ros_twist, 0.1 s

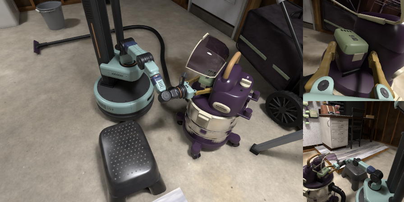R 521 -101 431, 70 72 -4, 72 -70 0, 87. Camera 508 -831 1038, -23 64 -73, 94 34 -1

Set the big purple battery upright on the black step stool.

twist: {linear: {x: 0.006, y: 0.013, z: -0.003}, angular: {x: 0.00, y: 0.00, z: 0.00}}
gripper: {position: 0.087}
